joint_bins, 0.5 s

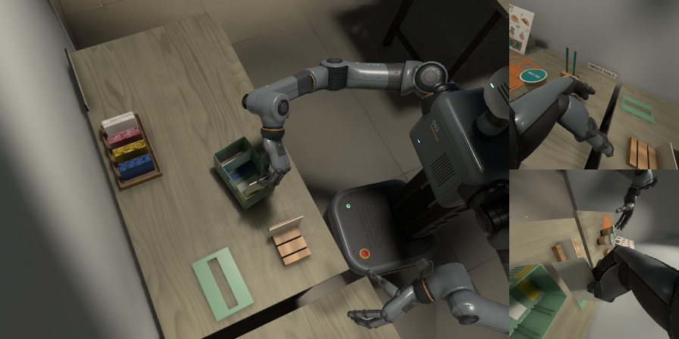R joints 63 40 -30 70 -84 80 86, 643 -45 1024, 50 23 -84, -42 91 0, 0, tips 16 39 123, 24 54 124, 6 53 124, -13 49 121. L joints -20 68 44 130 -114 71 -90, 477 332 1041, 54 -51 -67, -62 -78 10, 96, tips 17 13 122, 29 -106 124, 6 -107 125, -18 -107 121. Torso joints 562. Base. Camera 847 392 2158, -15 -38 -91, -97 23 6

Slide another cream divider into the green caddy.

127 142 135 93 144 149 75 0 128 128 128 128 128 128 128 128 128 128 128 128 128 128 128 128 128 128 128 255 128 128 128 128 128 128 128 128 128 128 128 128 128 128 128 128
